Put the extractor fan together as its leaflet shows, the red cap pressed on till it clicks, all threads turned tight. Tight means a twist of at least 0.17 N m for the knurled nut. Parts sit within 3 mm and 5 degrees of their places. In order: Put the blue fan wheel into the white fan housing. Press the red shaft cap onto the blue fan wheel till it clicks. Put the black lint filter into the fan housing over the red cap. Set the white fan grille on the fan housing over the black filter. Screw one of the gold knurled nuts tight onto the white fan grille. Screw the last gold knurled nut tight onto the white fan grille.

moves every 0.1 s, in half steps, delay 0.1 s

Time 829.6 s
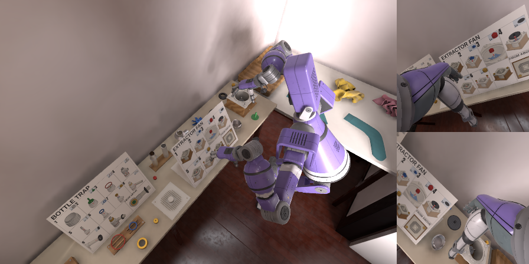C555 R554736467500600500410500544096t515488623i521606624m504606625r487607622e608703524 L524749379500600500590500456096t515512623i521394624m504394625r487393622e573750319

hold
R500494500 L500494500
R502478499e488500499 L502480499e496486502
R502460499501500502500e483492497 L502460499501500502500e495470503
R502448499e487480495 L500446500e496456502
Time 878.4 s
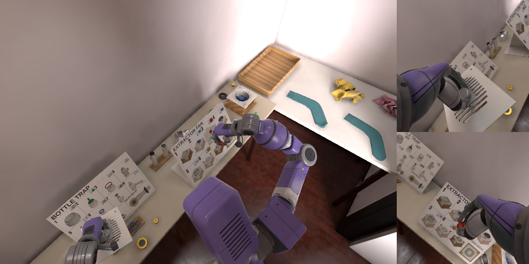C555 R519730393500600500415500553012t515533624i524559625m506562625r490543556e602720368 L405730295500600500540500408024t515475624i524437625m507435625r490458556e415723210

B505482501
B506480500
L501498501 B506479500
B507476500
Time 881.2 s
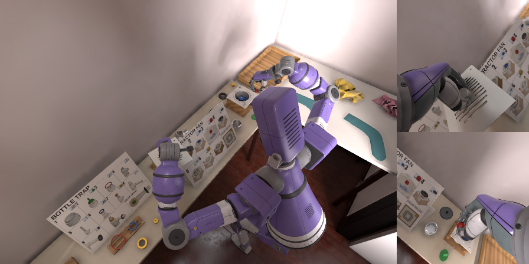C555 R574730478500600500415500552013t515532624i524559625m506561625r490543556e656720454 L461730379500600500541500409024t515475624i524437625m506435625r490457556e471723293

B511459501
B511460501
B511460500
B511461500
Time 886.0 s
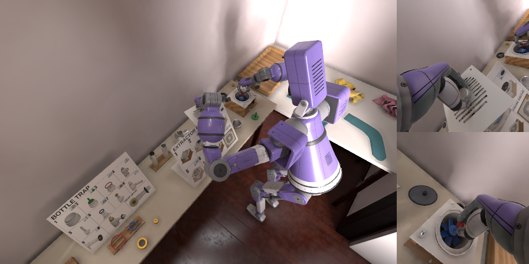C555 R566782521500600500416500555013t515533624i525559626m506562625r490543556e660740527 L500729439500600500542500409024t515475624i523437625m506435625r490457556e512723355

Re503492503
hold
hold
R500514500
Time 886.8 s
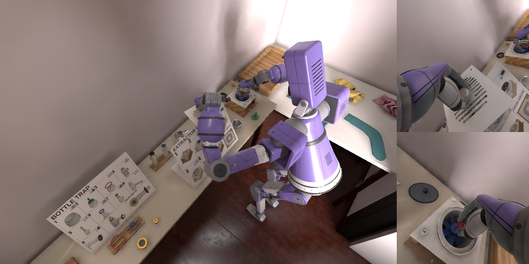C555 R566786521500600500416500555013t515533624i525559626m506562625r490543556e660741527 L500730439500600500542500409024t515475624i523437625m506435625r490457556e512723355

R499518499
R500516500
R500514500t502513496i498494498m499492496
hold
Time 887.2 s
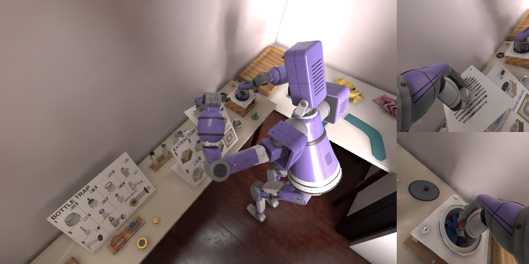C555 R566790521500600500416500555013t515533624i525559626m506562625r490543556e660743526 L500730439500600500542500409024t515475624i523437625m506435625r490457556e512723355

hold
hold
R500502500t501521492i498490496m500489495
R500504500t502529488i497486494m500486493
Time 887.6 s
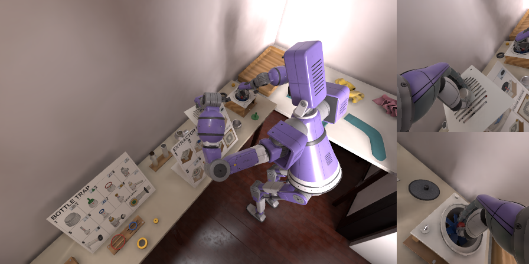C555 R566791521500600500416500555012t516533624i524559626m505561624r490543556e660744526 L500730439500600500542500409024t515475624i523437625m506435625r490457556e512723355

R501508499t502529488i497486494
R501510499m500485493
R501512501500500500500
R501512501
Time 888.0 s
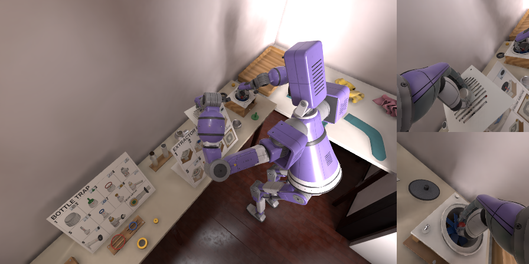C555 R566791521500600500416500555011t516533624i523558625m505561624r490543556e660744526 L500729439500600500542500409024t515475624i523437625m506435625r490457556e512723355

R503514500
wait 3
R501510501
R501504501
R503500500
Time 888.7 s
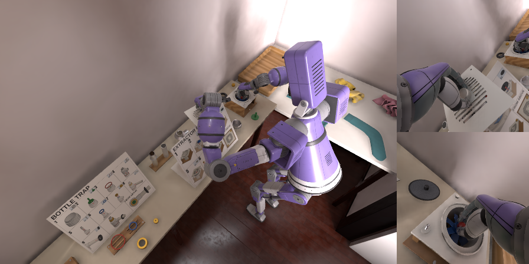C555 R566792521499600500416499555011t516533624i523558625m506561624r490543556e660745526 L500730439500600500542500409024t515475624i523437625m506435625r490457556e512723355

R503496500
R501494501
R501492501
hold
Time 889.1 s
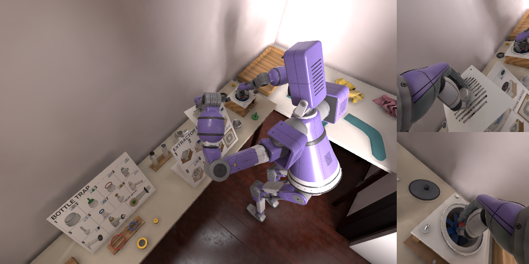C555 R566791521500600500416500555011t516534624i524559625m506561625r490543556e660744526 L500730439500600500542500409024t515475624i523437625m506435625r490457556e512723355

hold
Rt500515495i499493498m500492497
Rt500499500i500499500m500499500
Ri500501500m500501500
R500492500t500499500i499501500m500501500
R500480500t500499499i499502499m500502499
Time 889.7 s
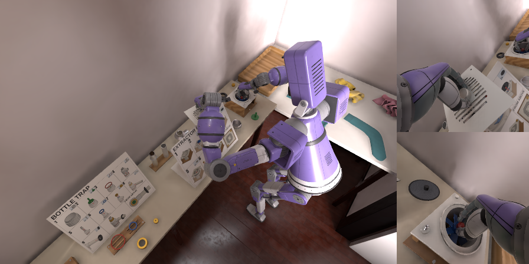C555 R566790521500600500416500555015t516532624i524561626m506563626r490543556e660744526 L500729439500600500542500409024t515475624i523437625m506435625r490457556e512723355

R500468500t500498499i500502499m500502499
R500450500t499493500i500507500m500507500r500499504
R500436500m500505501r500498506e496466507
R500432500r500497507
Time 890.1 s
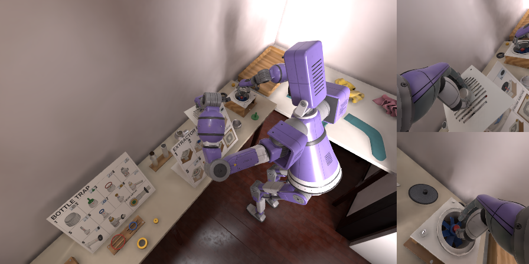C555 R566782521500600500416500555024t516528624i524566625m506568625r490542558e660742527 L500730439500600500542500409024t515475624i523437625m506435625r490457556e512723355

R500438500i500502500m501501500r500499505
R500452500r500500504
R500466500
R500484500
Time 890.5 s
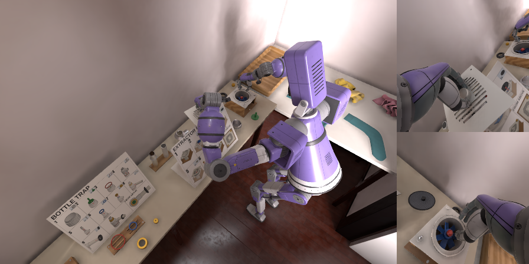C555 R566771521500600500416500555029t515525624i524569625m506569625r490540565e659735528 L500730439500600500542500409024t515475624i523437625m506435625r490457556e512723355

R500494500r500500501 Lt500487497i500506498
hold
hold
R481506491500494500500
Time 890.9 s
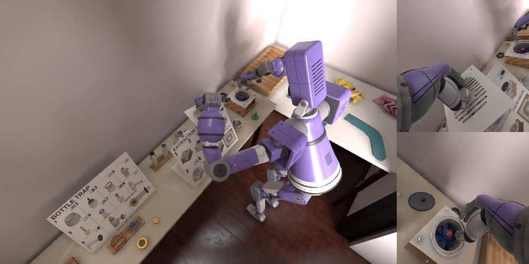C555 R566770521500600500416500555029t515525624i524569625m507570625r490540566e658735528 L500730439500600500542500409024t514475624i524437625m506435625r490457556e512723355

R461516483500486500500
R435526472500478500500
R418530467499472501500e432514494
R407536459499468501500e420514488
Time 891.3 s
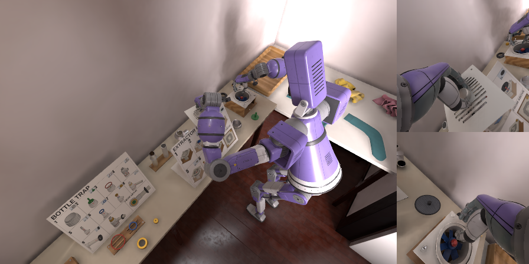C555 R556773517500600500411500545029t515525624i524569625m507570625r490540566e652737527 L500729439500600500542500409024t514475624i524437625m506435625r490457556e512723355

R402538458501466501500
R397540455501464501500
R398538457501464501500
R407538462500468503500
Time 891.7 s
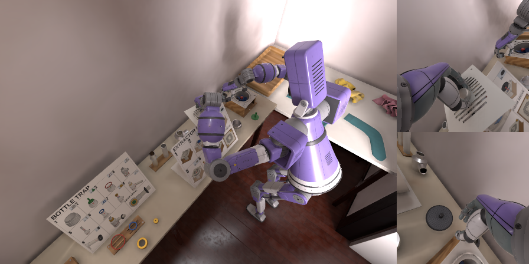C555 R536781508501600500402501522029t515525624i524569625m507570625r490540566e634740524 L500730439500600500542500409024t514475624i524437625m506435625r490457556e512723355

R420540466499472501500
R451540479500484500500
R478538491501494501500
R497526500
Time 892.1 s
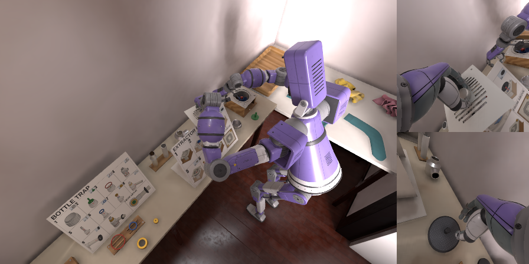C555 R522789502501600500400501506029t515525624i524569625m507570625r490540566e620744517 L500730439500600500542500409024t514475624i524437625m506435625r490457556e512723355

hold
R500500500 Lt502487497m500506498
Re500492503
hold
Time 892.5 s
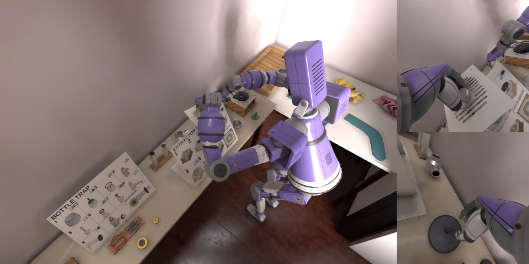C555 R522791502500600500400500506029t515525624i524569625m507570625r490540566e620746517 L500730439500600500542500409024t514475624i524437625m506435625r490457556e512723355

hold
R501514496
R500530492
R500546486
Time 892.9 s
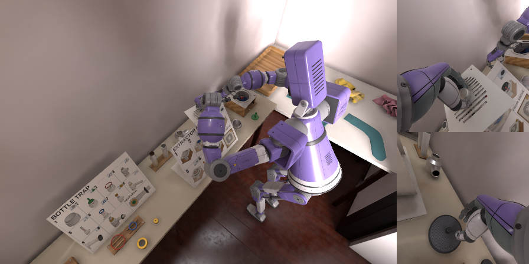C555 R522793502500600500400500506029t515525624i524569625m507570625r490540566e620745517 L500729439500600500542500409024t515475624i524437625m506435625r490457556e512723355

R500550486
R501546490
R500536497
R500530500
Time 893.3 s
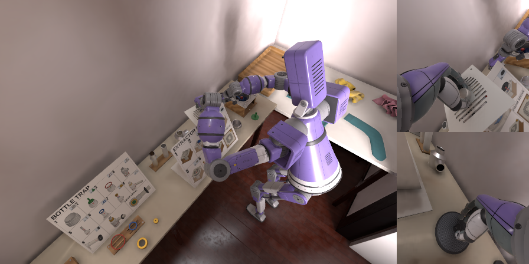C555 R522802500500600500400500506029t515525624i524569625m507570625r490540566e620750515 L500730439500600500542500409024t515475624i524437625m506435625r490457556e512723355

R500524500
hold
hold
R500500500
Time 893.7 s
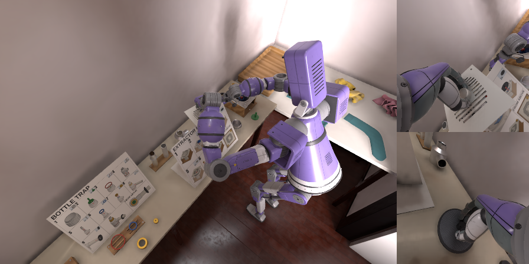C555 R522806499500600500400500506029t515525624i524569625m507570625r490540566e620753514 L500730439500600500542500409024t515475624i524437625m506435625r490457556e512723355

hold
Rt500502500i500498500m500497500
Rt500504500i500495500m500495500
Rm500495500
Rt500504500i500495500m500495500
Rt500503500i500495500m500495500
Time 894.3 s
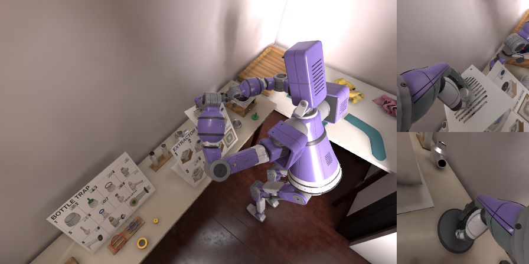C555 R522806500500600500400500506022t515528624i524565625m507565625r490540566e620753514 L500730439500600500542500409024t515475624i524437625m506435625r490457556e512723355

Rt500503500i500495500m500495500
Rt500503500i500495500m500495500
Rt500504500i500495500m500495500
Rt500501500i500495500m500495500
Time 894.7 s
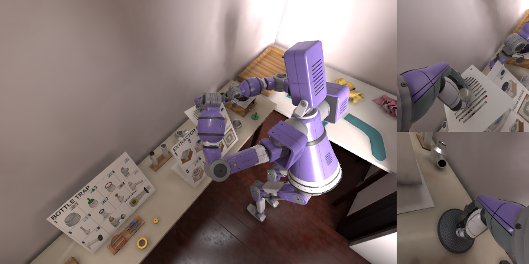C555 R522806500500600500400500506013t515531624i524559626m507559625r490540566e620753514 L500730439500600500542500409024t515475624i524437625m506435625r490457556e512723355

Rt500502499i500498499m500499499
Rt500508498i499497498m499497498r500500498
Rt501514496i499496498m499496497r500500497
R500496500t501515495i499494498m499494497r500500497
